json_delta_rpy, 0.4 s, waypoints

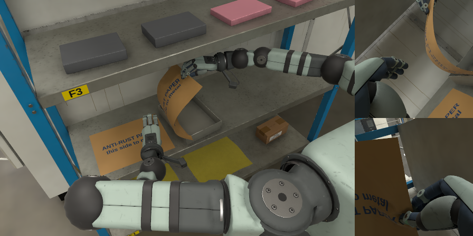R 647 73 773, 44 66 -60, -4 69 73, 0, tips 12 33 106, 18 42 105, 4 40 106, -11 38 102. L 538 243 665, 62 -25 -75, -71 23 -67, 81, tips 13 24 95, 18 -103 96, 3 -103 97, -11 -104 93. Camera -69 429 1336, 66 -29 -69, -45 -89 -6

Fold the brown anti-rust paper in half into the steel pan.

{"right": {"position": {"x": -2.1, "y": 33.9, "z": -6.8}, "rotation": {"roll": -1.5, "pitch": 0.1, "yaw": -0.3}, "thumb": {"thumb_x": 1.0, "thumb_y": 6.7, "thumb_z": -1.9}, "index": {"index_x": -0.4, "index_y": -3.6, "index_z": -0.9}, "middle": {"middle_x": 0.2, "middle_y": -3.3, "middle_z": -1.7}, "ring": {"ring_x": 0.0, "ring_y": -0.1, "ring_z": 0.0}}, "left": {"position": {"x": -0.1, "y": 0.1, "z": 0.0}, "thumb": {"thumb_x": 0.1, "thumb_y": 0.3, "thumb_z": -0.2}, "index": {"index_x": 0.0, "index_y": -0.2, "index_z": -0.1}, "middle": {"middle_x": 0.0, "middle_y": -0.2, "middle_z": -0.1}}}
